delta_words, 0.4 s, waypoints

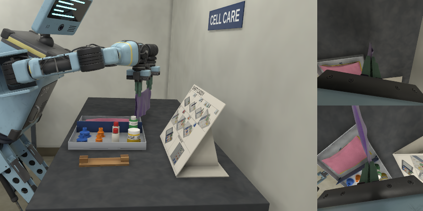R -87 270 1409, 2 100 -1, 97 -2 -22, 2. L -39 268 1614, 2 100 0, 97 -2 -24, 2. Base. Camera 462, 1 22 97, 100 -5 0

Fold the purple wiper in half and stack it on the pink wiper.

R left 42 near 6 cw 9 tipright 1 open 1 L left 8 down 1 near 17 tipnear 1 cw 10 tipright 1 open 1
